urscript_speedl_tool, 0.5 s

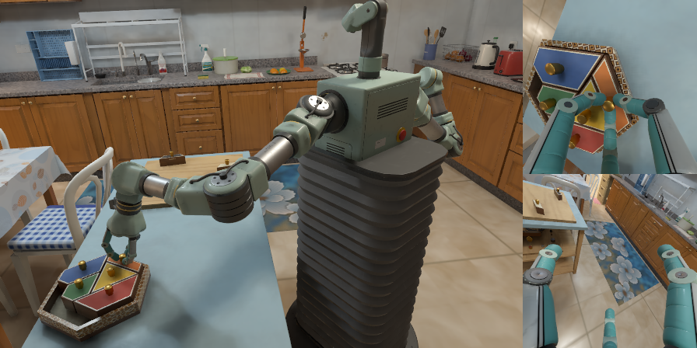R 471 372 1505, -78 40 48, 56 9 82, 142, tips 0 -82 147, 71 41 147, -71 41 147. L -395 592 740, -28 96 -5, 29 13 95, 13, tips 0 14 145, 13 -7 145, -12 -6 145. Base. Camera 665, -2 43 90, 100 4 0

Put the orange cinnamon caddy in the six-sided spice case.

speedl(in_tool([0.000, -0.001, 0.000, 0.00, 0.00, 0.00]), a=5) # right
rq_move(0) # right
set_thumb([0.000, 0.000, 0.000]) # right
set_index([0.000, 0.000, 0.000]) # right
set_middle([0.000, 0.000, 0.000]) # right
speedl(in_tool([0.002, 0.000, 0.001, 0.00, 0.00, 0.00]), a=5) # left
rq_move(218) # left
set_thumb([-0.002, 0.034, 0.014]) # left
set_index([0.039, -0.025, 0.021]) # left
set_middle([-0.036, -0.021, 0.017]) # left
set_base([0.000, 0.000, 0.000])
